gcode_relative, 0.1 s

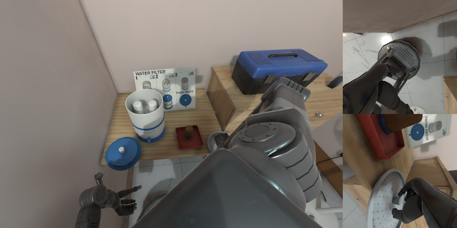R 126 -522 24, -27 -53 -80, 89 -45 0, 21, tips 15 21 124, 15 71 125, 7 44 74, -10 40 66, -21 40 59. L 240 19 -18, -26 -83 -50, 12 -54 83, 96, tips 15 12 123, 21 -106 124, 4 -106 125, -13 -107 122, -28 -104 102. Base. Head -39 50. Camera 49 -52 733, 50 -41 -76, -63 -77 0

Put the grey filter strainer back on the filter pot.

T1 G91 G1 X-0.2 Y0.5 Z-0.2 A0.0 B0.0 C0.0 S15.0
T1 M100 (index) 0.0 -1.4 0.0
